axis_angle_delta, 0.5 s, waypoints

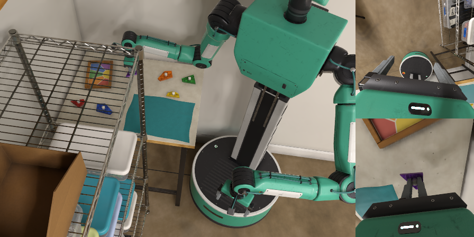R 148 -695 72, 0 0 -100, -90 -44 0, 15. L 541 125 166, 0 0 -100, 0 -100 0, 110. Base. Camera 1135 204 1416, -52 -31 -80, -57 82 5

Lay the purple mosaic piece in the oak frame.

right position: 1.0 -14.0 0.1; rotation: 0.01 0.01 -1.00 57.1; gripper: 0.0
left position: 0.1 -0.1 0.0
base: 0.0 0.0 0.0
